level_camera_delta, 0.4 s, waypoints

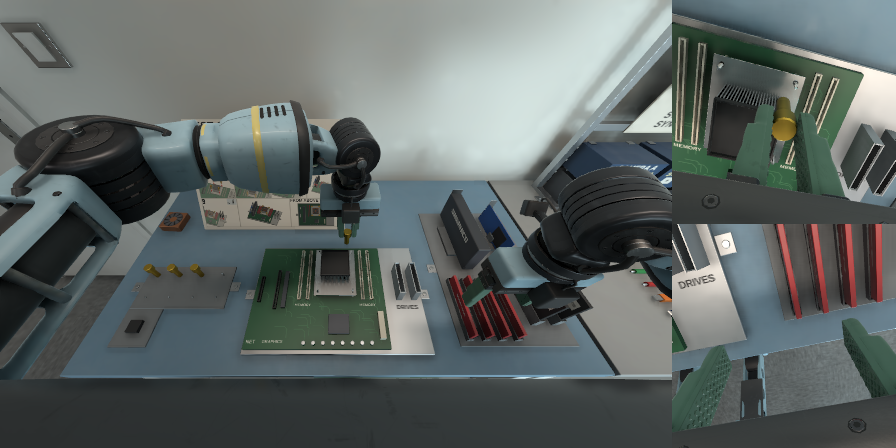R 271 368 146, 0 100 0, 100 0 1, 84. L 26 400 314, 0 100 -1, 100 0 3, 17. Base. Head 0 50. Camera 526, 0 77 64, 100 0 0

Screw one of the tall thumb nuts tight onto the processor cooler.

R500500500 L512521502500499499483 B500500500 E500500
